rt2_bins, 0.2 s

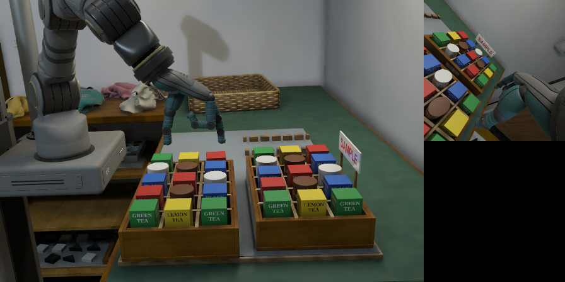R 427 -397 210, -1 0 -100, 100 0 -1, 50, tips 13 -3 104, 12 82 105, 6 37 62. Base. Camera 477 -1046 415, -3 95 -31, 100 2 -4

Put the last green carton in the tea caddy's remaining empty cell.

0 123 128 135 128 128 128 97 128 128 128 128 128 128 128 128 128 128 128 128
